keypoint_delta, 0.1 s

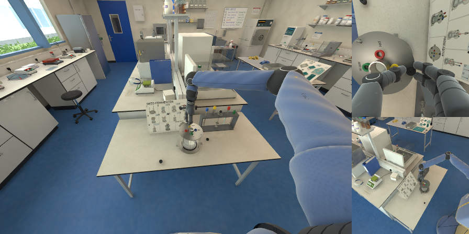R 105 647 705, 0 100 0, -8 0 100, 17, tips 0 -22 176, 15 16 178, -15 19 178. Base. Camera 1650, 0 65 76, 100 0 0

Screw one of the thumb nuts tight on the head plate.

R501498500513501498486501502t500498499i500504499m500504499 B500500500
